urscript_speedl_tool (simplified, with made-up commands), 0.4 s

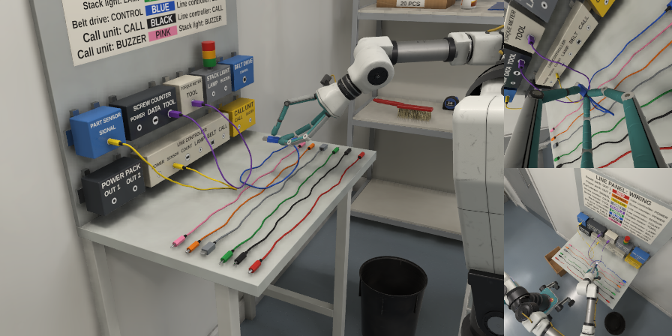R 60 465 1210, -74 65 17, 63 76 -15, 14, tips 0 -24 199, 7 1 197, -8 1 197. Base. Camera 584, -2 41 91, 100 4 0

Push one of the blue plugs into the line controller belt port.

speedl(in_tool([0.089, -0.067, 0.196, -0.08, 0.31, 0.27]), a=5)
rq_move(241)
set_thumb([0.000, 0.000, 0.000])
set_index([0.000, 0.000, 0.000])
set_middle([0.000, 0.000, 0.000])
set_base([0.000, 0.000, 0.000])
